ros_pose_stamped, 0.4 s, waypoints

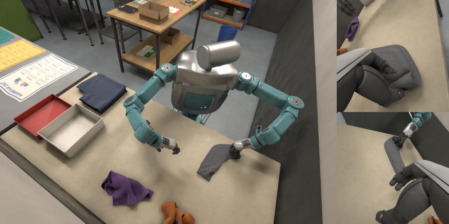R 580 -189 917, 0 0 -100, -7 100 0, 59, tips 15 10 124, 21 84 125, 4 84 125. L 490 222 820, 0 3 -100, -21 98 3, 15, tips 15 -31 124, 21 -60 125, 4 -63 125. Base. Camera 928 -207 1684, -62 0 -79, -9 99 7
right_pose: {position: {x: 0.5797, y: -0.1892, z: 0.9169}, orientation: {x: 0.036, y: -0.999, z: 0.002, w: 0.001}}
right_gripper: {position: 0.0591}
right_thumb: {thumb_x: 0.0151, thumb_y: 0.0099, thumb_z: 0.1239}
right_index: {index_x: 0.0213, index_y: 0.0839, index_z: 0.1252}
right_middle: {middle_x: 0.0037, middle_y: 0.0840, middle_z: 0.1249}
left_pose: {position: {x: 0.4903, y: 0.2223, z: 0.8199}, orientation: {x: 0.107, y: -0.994, z: -0.017, w: 0.000}}
left_gripper: {position: 0.0155}
left_thumb: {thumb_x: 0.0152, thumb_y: -0.0310, thumb_z: 0.1239}
left_index: {index_x: 0.0210, index_y: -0.0604, index_z: 0.1255}
left_middle: {middle_x: 0.0043, middle_y: -0.0627, middle_z: 0.1253}
base: {forward: 0.0000, left: 0.0000, turn_left: 0.000}

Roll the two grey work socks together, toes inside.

right_pose: {position: {x: 0.5796, y: -0.1894, z: 0.9165}, orientation: {x: 0.036, y: -0.999, z: 0.001, w: 0.001}}
right_gripper: {position: 0.0593}
right_thumb: {thumb_x: 0.0153, thumb_y: 0.0096, thumb_z: 0.1239}
right_index: {index_x: 0.0212, index_y: 0.0833, index_z: 0.1252}
right_middle: {middle_x: 0.0038, middle_y: 0.0835, middle_z: 0.1249}
left_pose: {position: {x: 0.4920, y: 0.2160, z: 0.8236}, orientation: {x: 0.115, y: -0.983, z: -0.145, w: 0.018}}
left_gripper: {position: 0.0078}
left_thumb: {thumb_x: 0.0153, thumb_y: -0.0348, thumb_z: 0.1234}
left_index: {index_x: 0.0210, index_y: -0.0584, index_z: 0.1248}
left_middle: {middle_x: 0.0043, middle_y: -0.0608, middle_z: 0.1251}
base: {forward: 0.0000, left: -0.0002, turn_left: 0.000}
